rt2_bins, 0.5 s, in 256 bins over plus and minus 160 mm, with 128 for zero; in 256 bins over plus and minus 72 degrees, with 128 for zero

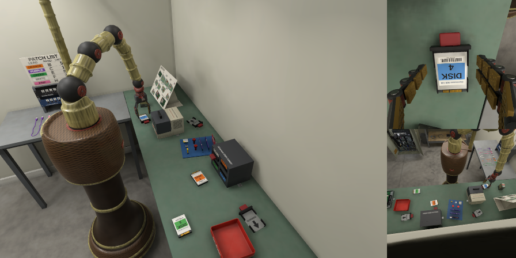R 277 530 71, 0 -1 -100, -92 -39 1, 88. Base. Camera 519 -1020 1036, 9 79 -60, 99 -13 -2

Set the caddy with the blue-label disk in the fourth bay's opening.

0 128 129 113 128 128 129 85 128 128 128
